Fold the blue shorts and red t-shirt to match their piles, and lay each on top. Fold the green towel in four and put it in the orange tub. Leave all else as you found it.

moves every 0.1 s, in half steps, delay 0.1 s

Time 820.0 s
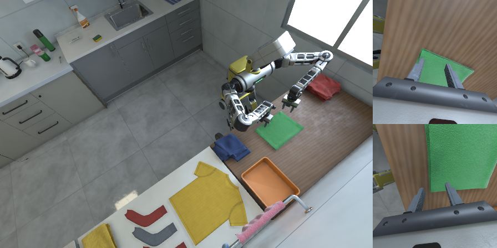C559 R601820423504600491573491432051e549738382 L655820450504600492577492437051e703743501

R535502521500474503500 L518502473500468506500
R535502521499474504500 L520504472499466504500
R534502523499472504496 L520504472499466504496
R537502523499472504500 L518502470499466507500
R537504523499472504500 L518502470499464507500
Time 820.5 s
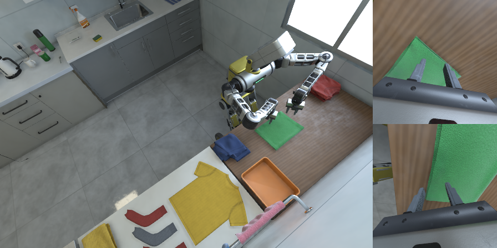C559 R610820428502600491587494452047e562739385 L660821443502600492593496463044e703744500

R538504524499472504500 L521504470500464506500
R538504524499470504497e545498523 L521504470499464504497
R538502524499470504500 L520502472499466504500
R540502523499470504500 L520502472500466506500e497498489
R540502523500470503500 L518502470500466506500
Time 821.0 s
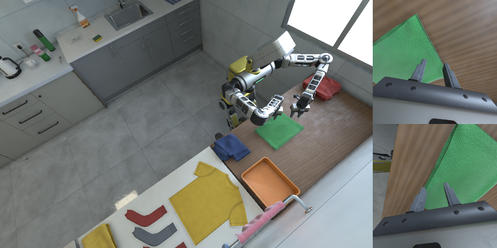C559 R621821435500600490597497478044e575739391 L665821435499600492600501496041e702746498

R538504524500470503497 L518502470499466504496
R538504524499472504500 L518504473499468504500
R537502523499472504500 L517504475499470504500
R537502523499472504500 L516502476499472504500
R535504521499472504500 L516502476499472504500
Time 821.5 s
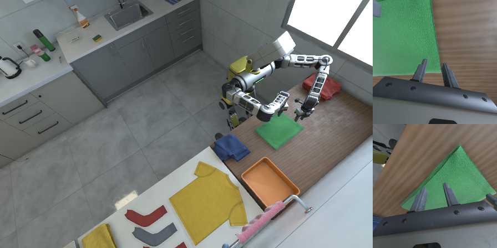C559 R631822441499599489600502505041e585741398 L670822427497600491596506526037e701746495

R535504521499474504500 L516502479499474504500
R534502520499474504496 L514502480499478504497
R531502520499474504500 L511502483500480503500
R531502520500476503500 L510502484500482503500
R530502518500478503500 L508500486500484503500
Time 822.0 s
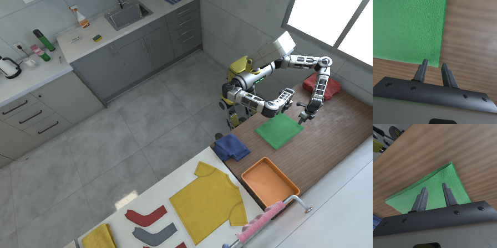C559 R640823447497599487595506530037e593744406 L674823422495599489587509548034e701748492

R528502517500480503500 L507500490499488501500
R524502516499482501500 L504500496
R523502514499482501497 L501500499500498500500
R521502513499484501500
R518502510500486503500
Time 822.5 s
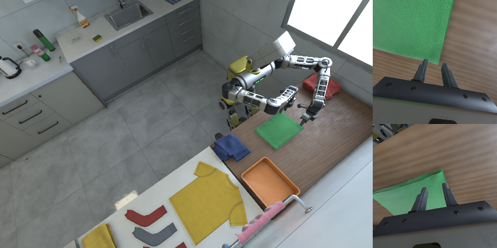C559 R648823451497599486588509547037e598746413 L675823419495599488583511555034e701748491

R516500510500488503500
R513500507499490501500
R507500504
hold
hold
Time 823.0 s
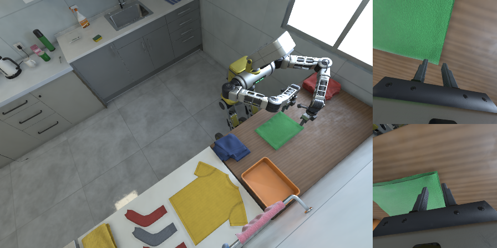C559 R651823454497599485582511556034e601747417 L675823419495599489583511555034e700748491

R499516499 L500518500e499500496
R500532497e500526497 L500534500
R500538497501500499500e496540496 L499540499
R500534497e496534496 L499538499
R500526500 L501528499499500499500
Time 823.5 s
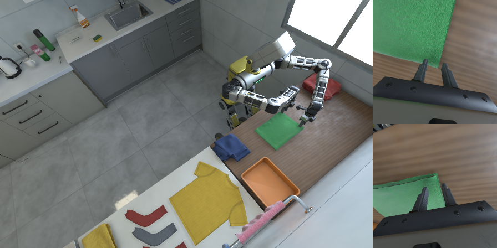C559 R651828453497599485582511556034e601752416 L675827419495599489583511555034e700750490

R500520503 L500520500
R500516500 L500514500
R499512499e499520499 L500514500
R500508500
hold
